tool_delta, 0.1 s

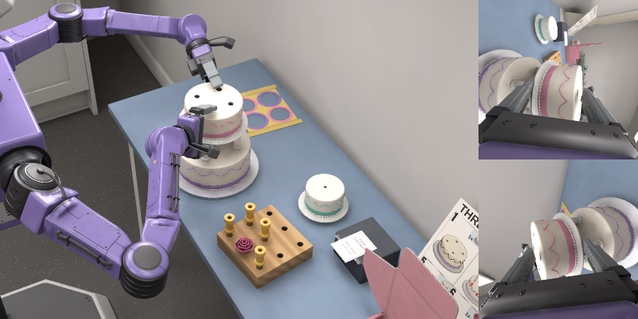R -70 1258 1438, 44 44 78, -9 89 -45, 94. L -47 1260 1586, 39 38 -84, -8 -90 -44, 94. Base. Camera 1474, 0 69 72, 100 -1 0

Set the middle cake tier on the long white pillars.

R498500500502500500500 L497500504498498500500
